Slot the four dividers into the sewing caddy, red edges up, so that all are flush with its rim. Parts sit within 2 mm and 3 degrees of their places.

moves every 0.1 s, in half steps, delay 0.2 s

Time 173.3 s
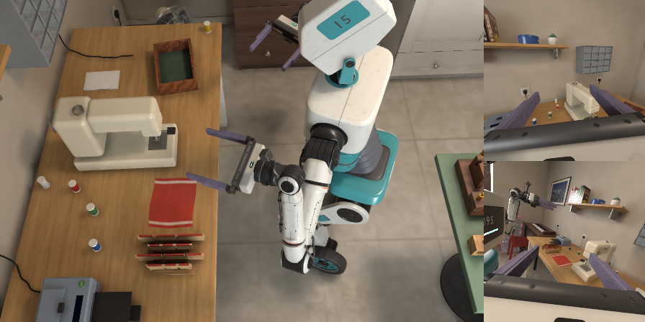C559 R511797531439507421421490560128e609837605 L461765417407507537536487592128e530830365

hold
B500500503
B500500512
B500500524
L501500497 B500500535
R499500498 B500500546
B500500555
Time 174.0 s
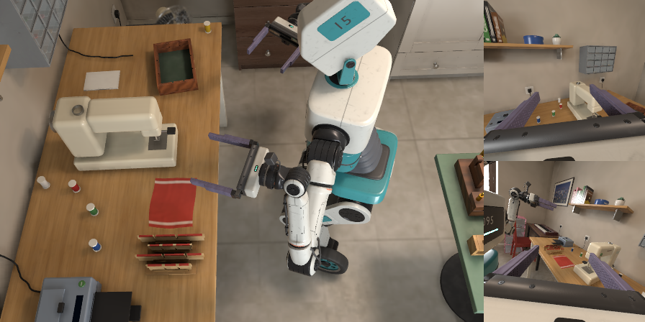C559 R509797527443507418418490556128e605837606 L464765411406507532531487594128e534830363

B500500563
L502500499 B500500569
B500500574
B500500577
B500500578
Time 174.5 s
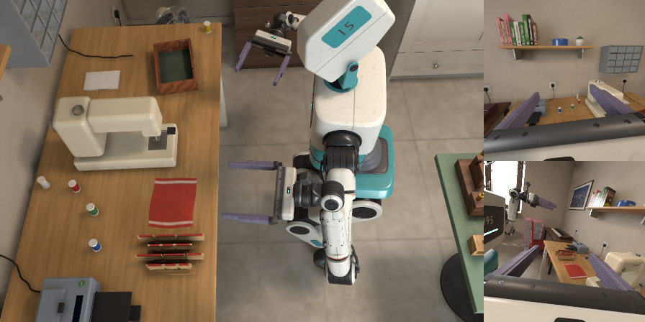C559 R500797508463507407407490536128e577837607 L484765386401507510509487599128e560830355

B500500576
B500500573
R500500500 B500500569
B500500563
B500500555
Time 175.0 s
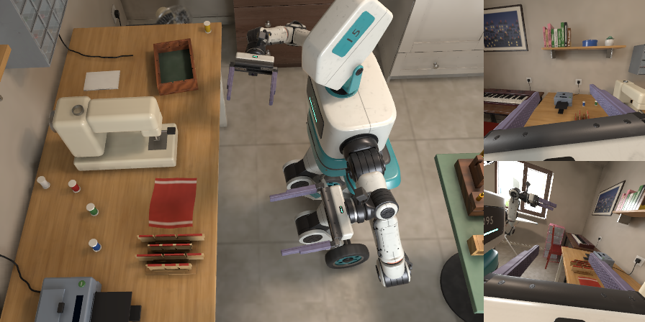C559 R496797483492507401401490508128e541837600 L515765361402507481481487597128e598830354

B500500545
B500500535
L498500501 B500500524
B500500512
R499500503 L496500500 B500500504
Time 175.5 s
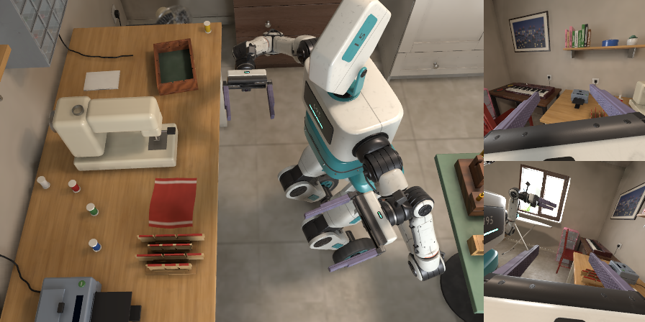C559 R497797468509507401401490490128e519837590 L538765351407507464464487592128e622830359

B500500501
B500500503
B500500505
B500500507
B500500509
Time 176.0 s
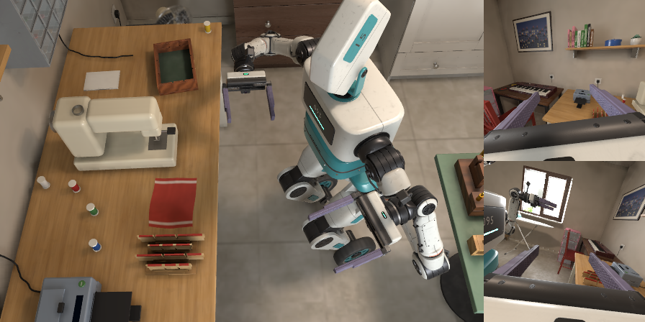C559 R497797466511507401401490488128e517837588 L540765350408507462462487591128e625830360

B500500510
B500500511
B500500512
B500500514
B500500515
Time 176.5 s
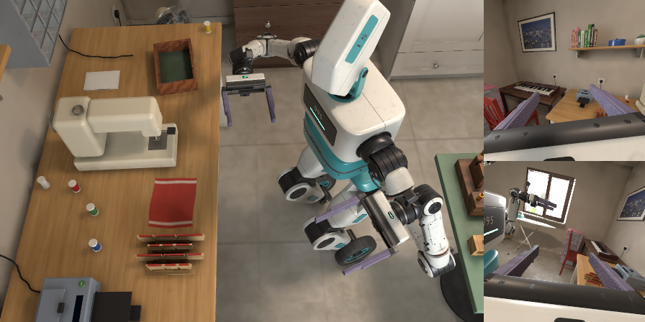C559 R498797463515507401402490485128e513837586 L544765349409507459459487590128e630830361

B500500515
B500500516
B500500517
B500500517
B500500517
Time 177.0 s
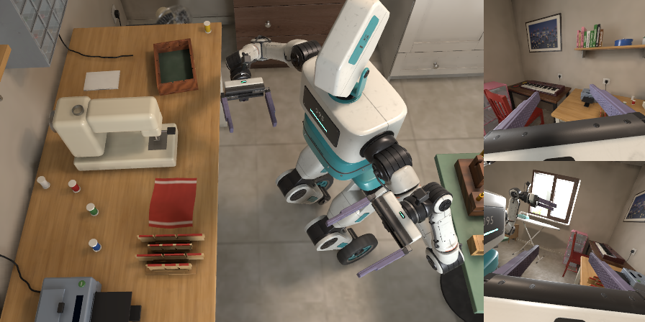C559 R499797458520507402403490479128e507837582 L552765346412507454453487587128e636830364

B500500518
B500500518
B500500517
B500500516
B500500516
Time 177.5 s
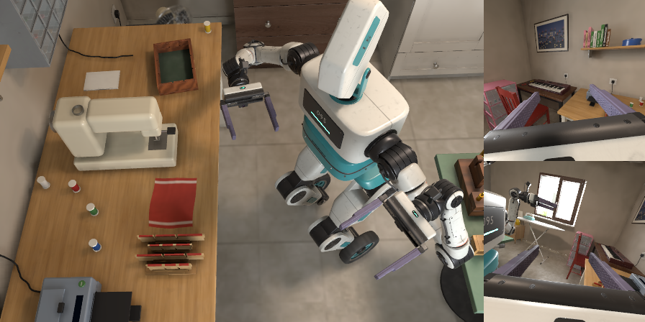C559 R501797453527507404404490473128e501837576 L561765345415507448448487584128e644830368

B500500515
B500500514
B500500514
B500500513
B500500511
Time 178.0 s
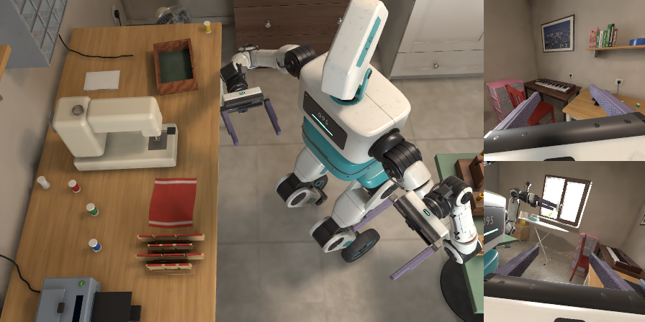C559 R503797448532507406406490467128e495837571 L569765344418507443443487581128e651830371

B500500509
B500500508
B500500506
B500500505
hold
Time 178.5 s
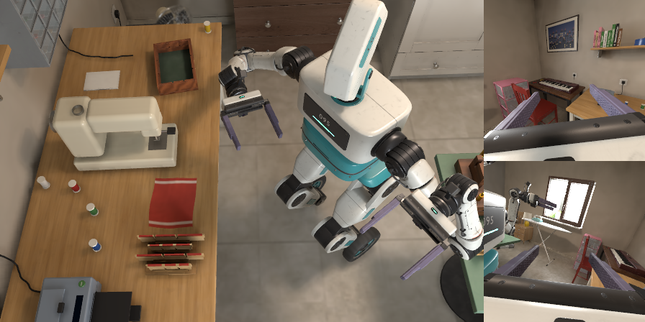C559 R504797445536507407407490464128e492837567 L575765343420507440440487579128e655830374

hold
B500500501
hold
B500500501
B500500502
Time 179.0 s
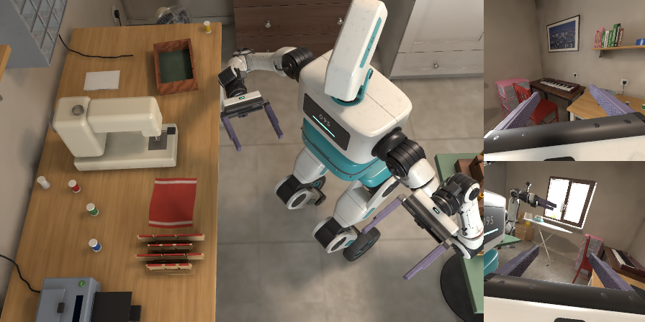C559 R504797444537507407408490463128e491837567 L576765343421507440439487578128e656830375

B500500503
B500500503
B500500503
B500500504
B500500505
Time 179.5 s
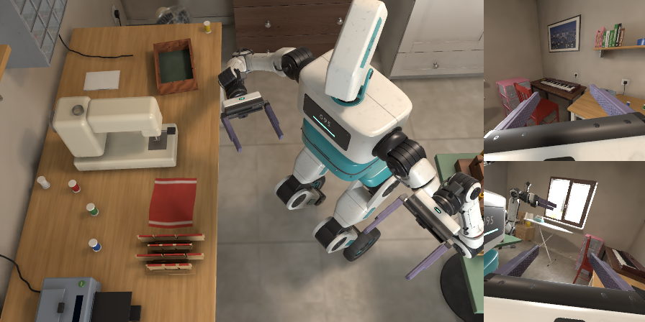C559 R505797444537507408408490462128e490837566 L577765343421507439438487578128e657830375

B500500506
B500500506
B500500506
B500500506
B500500507
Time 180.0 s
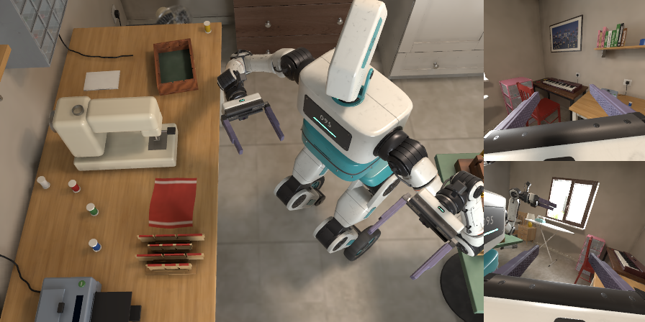C559 R506797442539507408409490460128e489837564 L580765343422507437437487576128e659830377

B500500507
B500500508
B500500508
B500500508
B500500508
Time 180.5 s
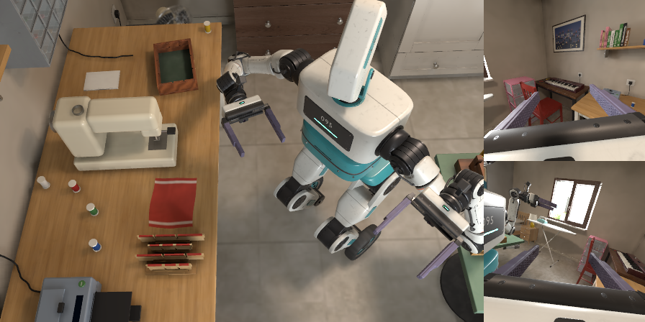C559 R507797440542507409410490458128e486837561 L584765343424507435435487575128e662830379

B500500509
B500500509
B500500509
B500500510
B499500510
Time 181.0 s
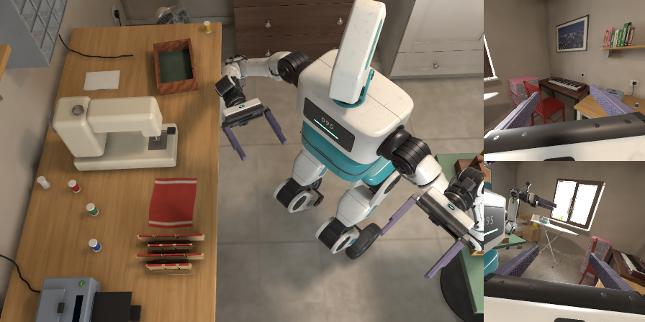C559 R508798437545507411411490455128e484837558 L587765342426507433433487573128e665830381

L505498504 B500500488
L507496508 B500500474
L502498503
L499502498
hold
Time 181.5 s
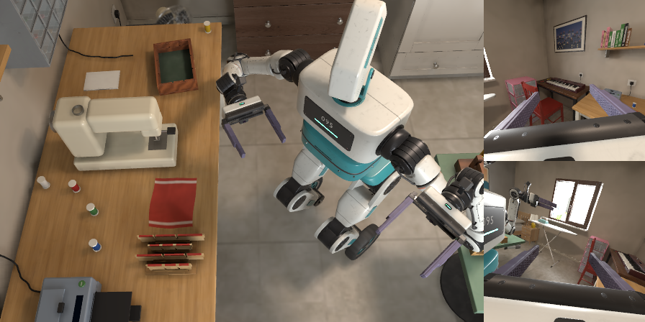C559 R507797440542507409410490458128e485837560 L584765343424507435435487575128e663830380

hold
hold
hold
hold
hold
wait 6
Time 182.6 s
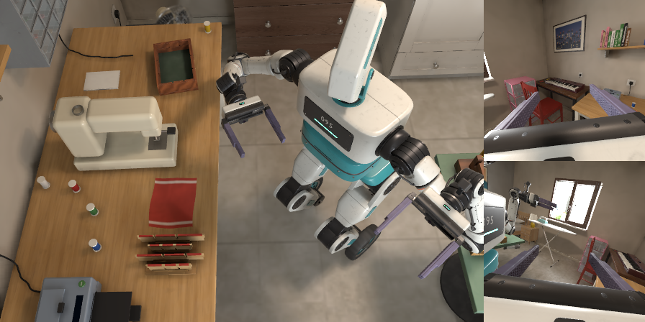C559 R507797440542507409410490458128e486837561 L584765343424507435435487575128e662830379

hold
B504500502
B515500507
B530500514
B542501519
B544501520
B537501517
B521500510
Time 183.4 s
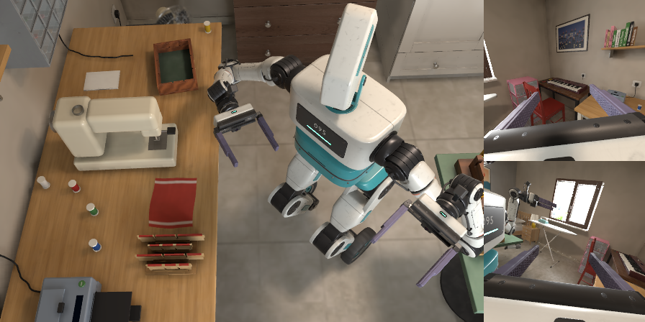C559 R500797429545507411412490454128e474837550 L580765336427507432432487572128e657830375

hold
hold
hold
hold
hold
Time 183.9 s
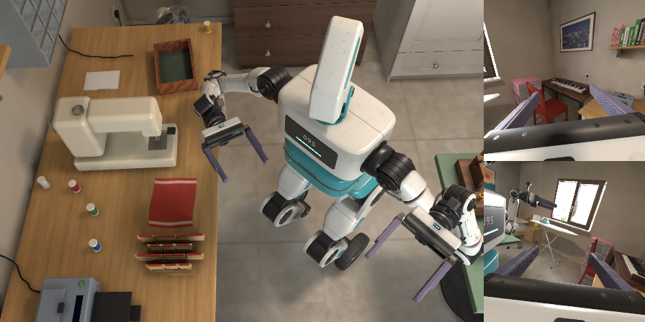C559 R494797420548507413413490451128e464837539 L577765329429507430430487570128e653830370

hold
R478504478503506498488
R457510454509514495476
R440514438511520491500
R430516428513526490464
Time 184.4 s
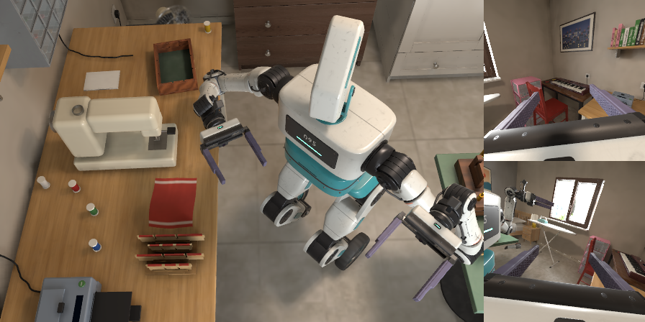C559 R491798417545508411412492454128e463836539 L577765329429507430430487570128e653830370

R418522418516530488500e461480449
R414526416518534487478e466492434
R420538422523540484500e471498431
R425544431527548479488e478504423
R415546434527552479500
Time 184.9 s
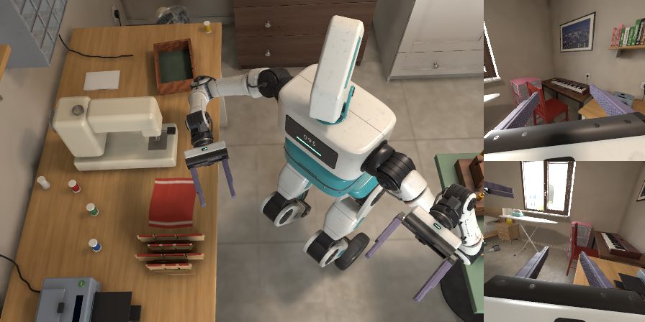C559 R471804396523518404403507478081e453830527 L577765329429507430430487570128e653830370

R403548434527554479488
R398552441529554478500
R402552451530554480488
R409552463530554480500
R418554474532556479488
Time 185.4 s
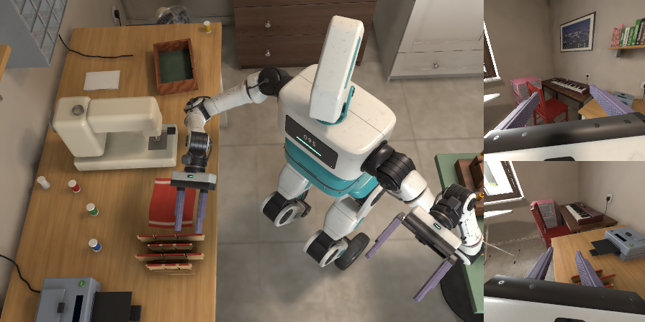C559 R446818379485543411407525528046e449832503 L577765329429507430430487570128e653830370

R428554484531556477500
R439552494529554478488
R453550502530554480500e507456422
R467550508532554479500e503436429
R480548514532554479500e504426435
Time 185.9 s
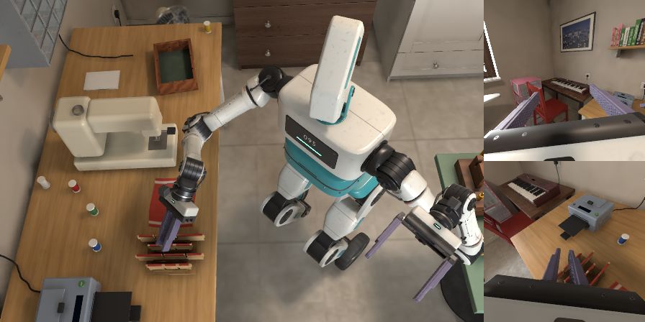C559 R426832374459570442439526575021e450826478 L577765329429507430430487570128e653830370

R490546518530552480500e510426438
R501548518527546482500e518442443
R509548516523540484500e524456449
R514548513518534487500
R514542508513526490500
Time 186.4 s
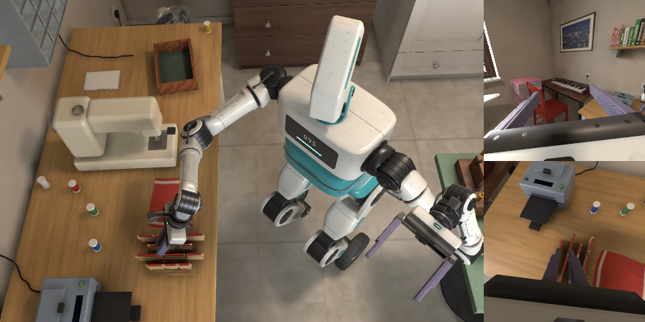C559 R423845378456589486485508598021e453808460 L577765329429507430430487570128e653830370

R510536506508514493500
R504524502
R500512500
hold
hold
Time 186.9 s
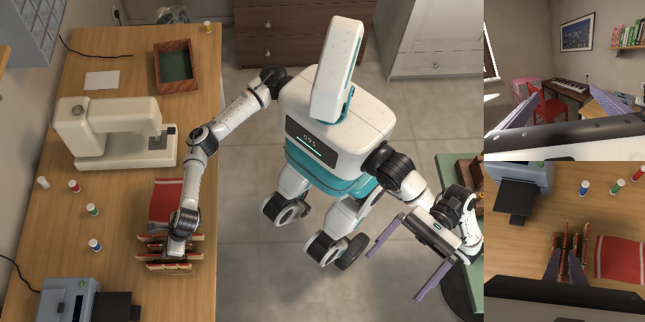C559 R425854379461592500501500600021e458807452 L577765329429507430430487570128e653830370

R503522501500498500500
R504544500500496500500
R500550500
R497546499
R498538501
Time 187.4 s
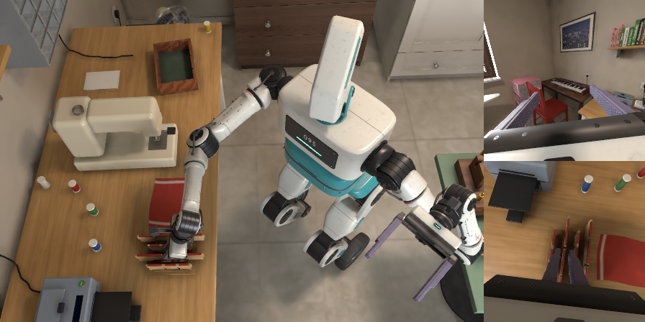C559 R426860379461592500499500600021e458809453 L577765329429507430430487570128e653830370

R498528501
R497514499
hold
hold
R501500502500500500480
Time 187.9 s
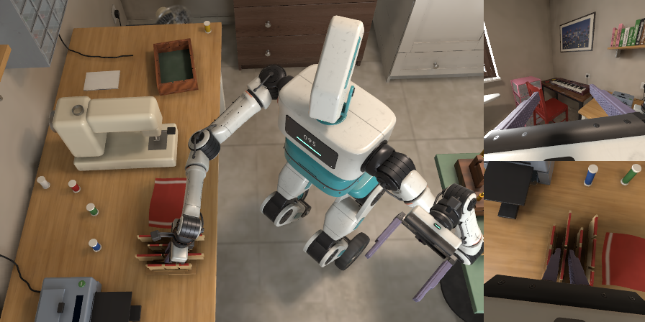C559 R425868379461592500499500600021e459813454 L577765329429507430430487570128e653830370

hold
R500500500
hold
hold
hold
hold
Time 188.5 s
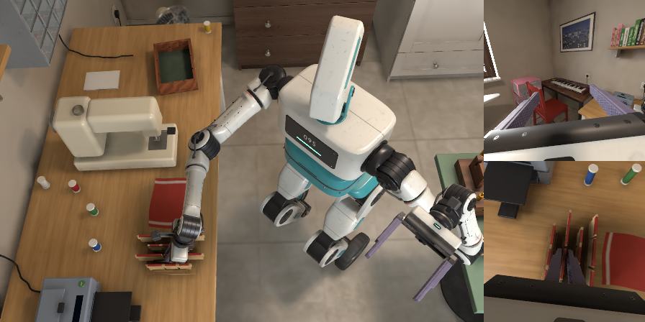C559 R425868379461592500499500600005e459813454 L577765329429507430430487570128e653830370

hold
R500468500
R500434500
R501408502
R503396505
R507388517500504500500e486430504
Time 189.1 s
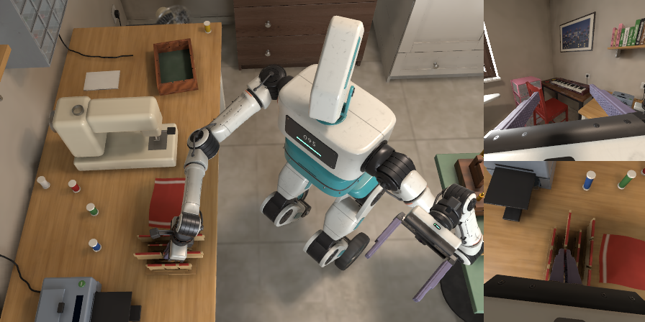C559 R425861379461592499499500600004e458810454 L577765329429507430430487570128e653830370

R513388534502506499500e477418520
R523400559501508497500e468422544
R531420581500512496500e461424564
R540450600500516493500e460434579
R547474612502520487500e465440590
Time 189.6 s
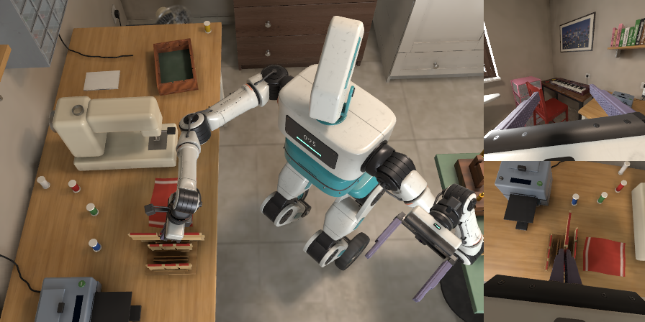C559 R428832386461592500503501600004e452792458 L577765329429507430430487570128e653830370

R550494617501522486500e471444598
R550500617499522482500e481442606
R551504619500522479500e487452609
R553504618499524478500e489482608
R553504615497524479500e493504606
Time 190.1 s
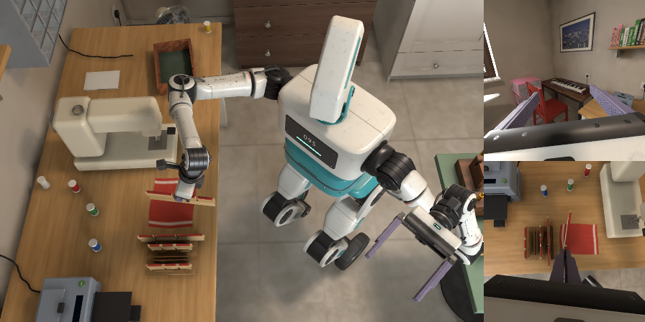C559 R440825416469595505520502598004e444775484 L577765329429507430430487570128e653830370

R550502614495524480500
R549500615496524481500
R547502616496524481500
R541502617495524484500
R533502620496526489500
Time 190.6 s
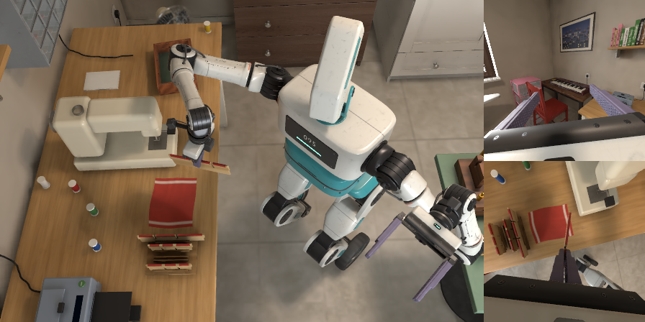C559 R454825447487599504540501591004e443775515 L577765329429507430430487570128e653830370

R524502620497526490500
R516500614498524492500
R508500577500516496500
R502502536503508498500
R499502514
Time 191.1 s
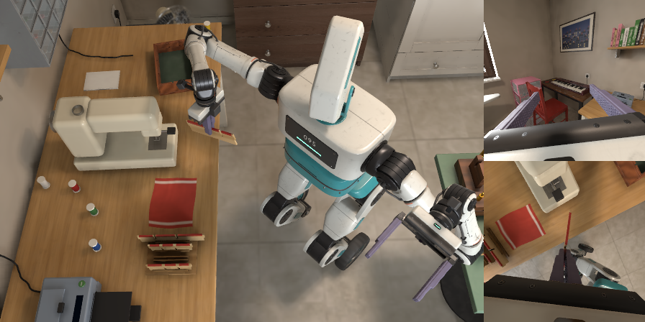C559 R461825479497600500560501580004e454787547 L577765329429507430430487570128e653830370

R498500513502502499500
R499500514500502500500
R499500514498504501500
R498500513
R500500512500502500500
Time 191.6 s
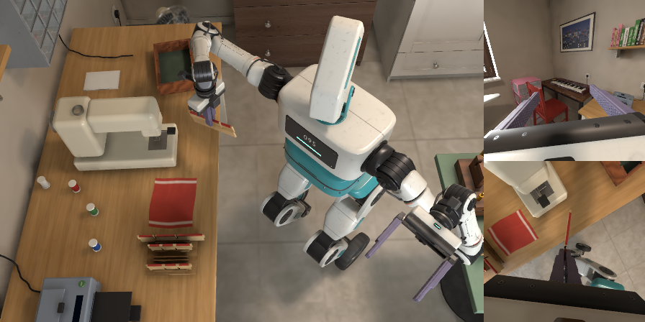C559 R462826485498600502564500577004e458790552 L577765329429507430430487570128e653830370

R500500512
R500500512500504500500
R499498514e509504511
R497498515500504500500e511502510
R499500514e511502510
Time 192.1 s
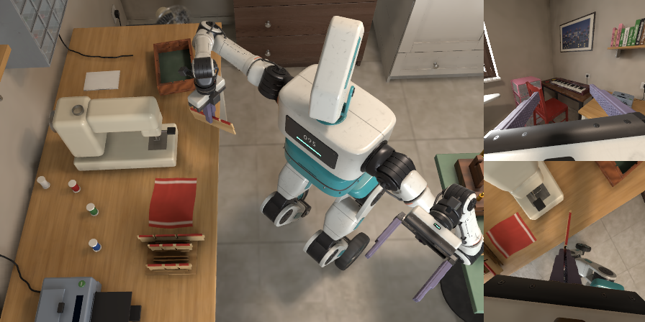C559 R462826489498600501566500575004e461792555 L577765329429507430430487570128e653830370

R499502514503502501500e516490516 Le501502502
R498500513
R499500514503502501500
R500498516500504500500
R499498514
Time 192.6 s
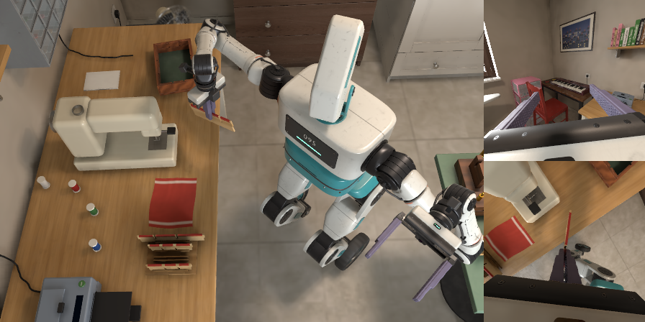C559 R461826492498600502567500574004e464791558 L577765329429507430430487570128e653830371

R492500542501508502500e549494536
R482502587505518504500e604478571
R473500616506524506500e643450574
R463498619510524508500e646432556
R456498619513524511500e626424526
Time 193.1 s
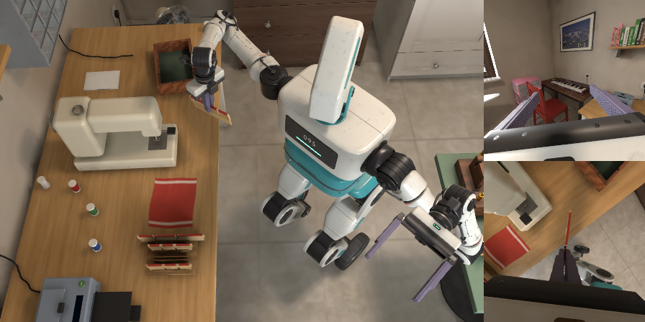C559 R459826503497600503573500568004e477789568 L577765329429507430430487570128e653830370

R450496617515524510500e600430509
R449496618516524512500
R446498617518522510500
R446500617518522510500
R448500616517522509500
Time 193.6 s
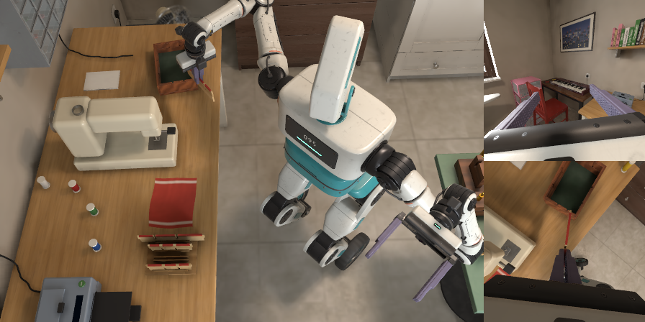C559 R447825536491598515587500550004e507772575 L577765329429507430430487570128e653830370

R448502614516522507500
R447504615517522506500e485496497
R448516614515520505500e478504499
R451532610511518503500e472510500
R456552595508516502500e470516501
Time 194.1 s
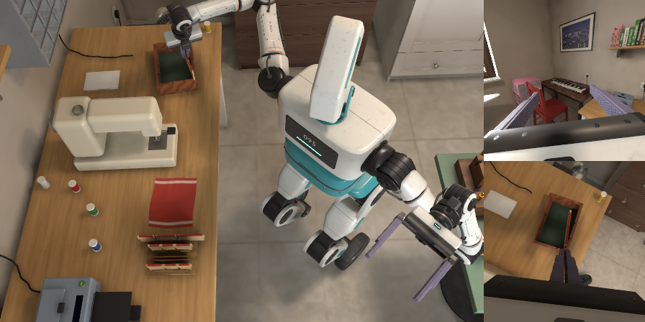C559 R433825568490594532595500531004e509769575 L577765329429507430430487570128e653830370

R462570578506512503500
R471580554504508502500
R483580531501504502500
R489572513
R496562505500502500500
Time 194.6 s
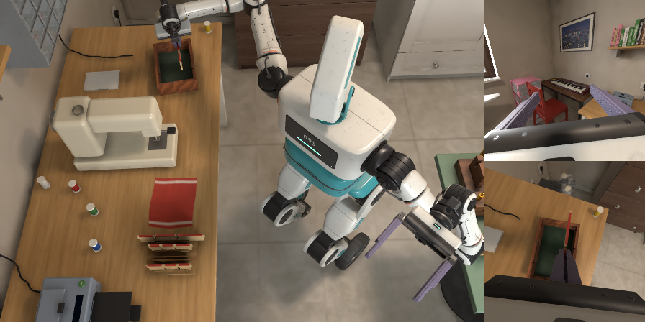C559 R423839592493592539598500518004e502772575 L577765329429507430430487570128e653830370

R497542499
R499518498
hold
hold
hold
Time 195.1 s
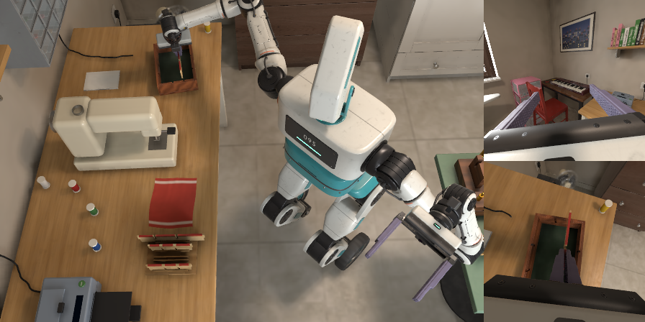C559 R421852594494592539599500516004e499775575 L577765329429507430430487570128e653830370

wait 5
R503504501
R507506500
R504506500e506508503
R500506500
R500516500
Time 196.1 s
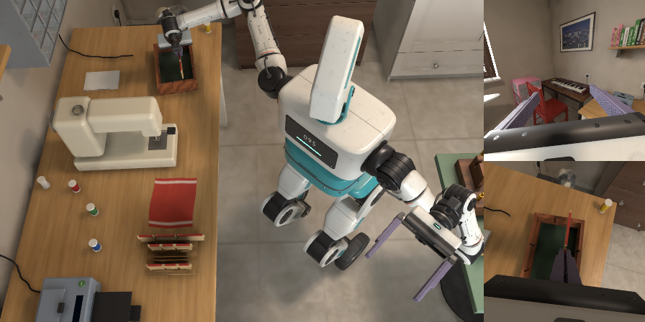C559 R422853594494592539599500516004e500775575 L577765329429507430430487570128e653830370

R500524500
R500528500
R500526500
R499520498
R499514498
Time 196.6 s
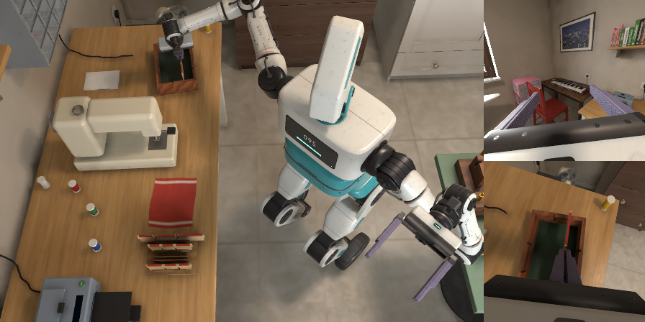C559 R422858594494592539599500516004e499777575 L577765329429507430430487570128e653830370

R499508498
R497504499
R502502499
R504502500
R505502504
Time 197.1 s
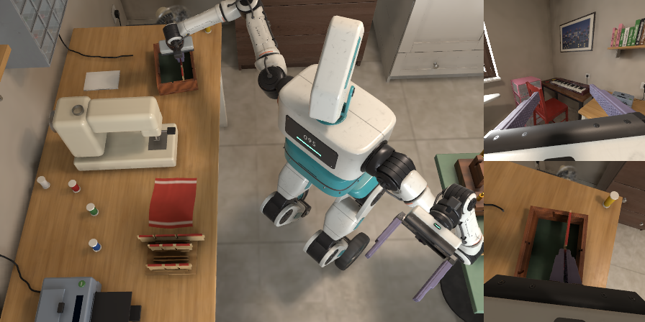C559 R422861594494592539599500516004e498777575 L577765329429507430430487570128e653830370

hold
R498502504500500500500
R494502501
R496504498
R501506497
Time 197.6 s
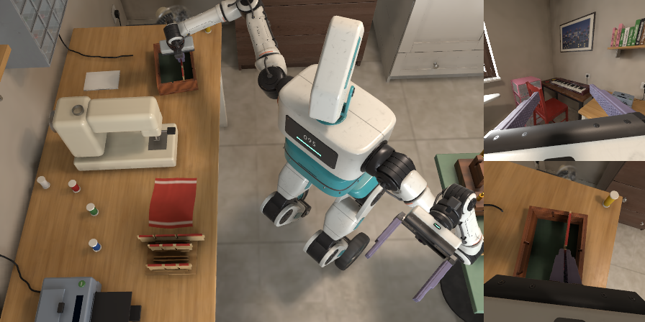C559 R423862594494592539599500516004e498777575 L577765329429507430430487570128e653830370

hold
hold
hold
hold
R500512500
R500522500
